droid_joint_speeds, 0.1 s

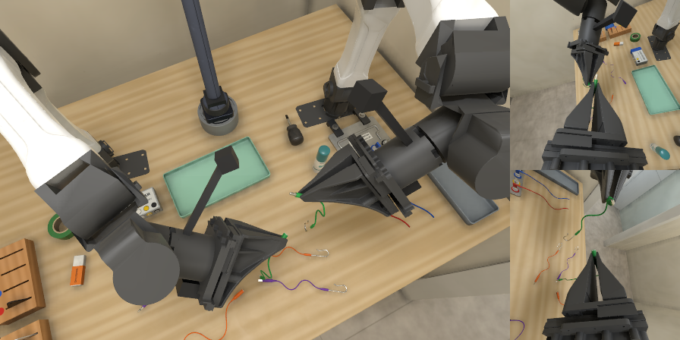R joints 27 1 104 22 57 100, 390 11 258, 36 79 -50, 65 17 74, 6. L joints 14 -1 89 58 37 101, 357 61 321, 13 -86 -50, -90 11 -42, 5. Camera 466 -37 687, -40 11 -91, 30 95 -2

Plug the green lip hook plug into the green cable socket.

[0.10, 0.00, 0.21, -0.57, 0.18, -0.34, 1.00, -0.12, 0.05, 0.01, 0.14, -0.02, -0.08, 1.00]
